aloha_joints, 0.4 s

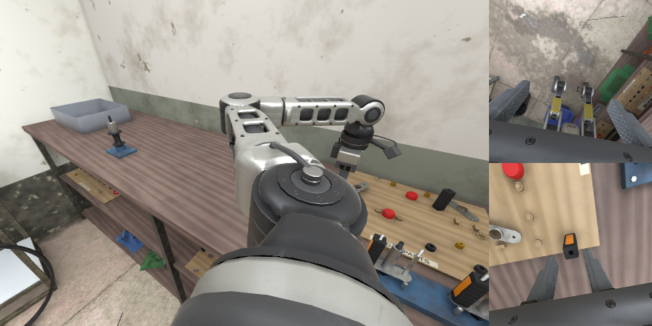R joints 93 59 87 103 88 90 37, -83 -595 113, 0 0 -100, 32 95 0, 37. L joints 137 21 -114 75 -48 98 -132, 452 108 357, 0 0 -100, 0 -100 0, 110. Torso joints 409. Base. Head -74 32. Camera 64 -87 455, 23 -82 -52, -96 -27 0
[2.384, 0.359, -1.985, 1.311, -0.831, 1.703, -2.301, 1.00, 1.620, 1.030, 1.522, 1.798, 1.543, 1.569, 0.639, 0.33, 0.409, 0.000, 0.000, 0.000, -1.299, 0.550]

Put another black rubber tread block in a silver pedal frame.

[2.384, 0.359, -1.985, 1.311, -0.831, 1.703, -2.300, 1.00, 1.622, 1.031, 1.548, 1.804, 1.552, 1.542, 0.633, 0.33, 0.409, 0.000, 0.000, 0.000, -1.297, 0.550]
